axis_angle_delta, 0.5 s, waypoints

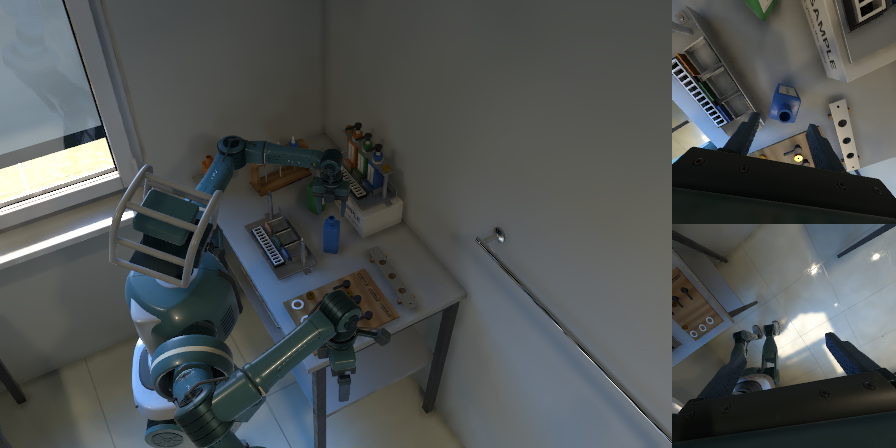R 362 -317 472, 0 0 -100, 0 -100 0, 110. L 469 437 182, 0 0 -100, 94 -35 0, 64. Base. Camera 230 -1006 1640, 12 68 -72, 99 -16 1

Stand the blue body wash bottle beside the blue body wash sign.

right position: 0.0 0.0 0.0
left position: 0.1 0.0 -0.7; rotation: 0.42 -0.67 -0.61 0.4
